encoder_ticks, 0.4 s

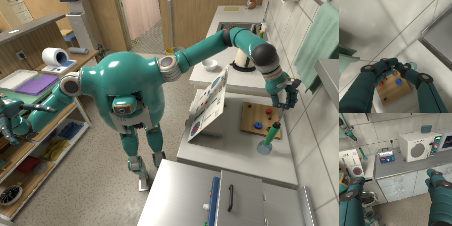R joints 28 55 47 131 -69 93 -87, 330 -278 372, 54 76 -37, 80 -60 -6, 126, tips 0 -75 146, 12 74 147, -12 74 147. L joints 87 120 -68 106 -102 84 -63, 370 642 310, 29 52 -80, 37 -83 -41, 0, tips 0 7 145, 12 -3 145, -12 -9 146. Torso joints 479. Base. Camera 791 148 777, -71 6 -70, 15 99 -7
2371,2670,2588,3537,1266,3107,1057,126,0,-75,146,12,74,147,-12,74,147,3032,3409,1277,3251,885,3004,1328,0,0,7,145,12,-3,145,-12,-9,146,479,0,0,2048

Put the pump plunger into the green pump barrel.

2371,2670,2588,3537,1266,3108,1057,126,0,-75,146,12,74,147,-12,74,147,3024,3411,1268,3259,882,2989,1337,0,0,1,142,12,-2,144,-12,-1,143,479,0,0,2048
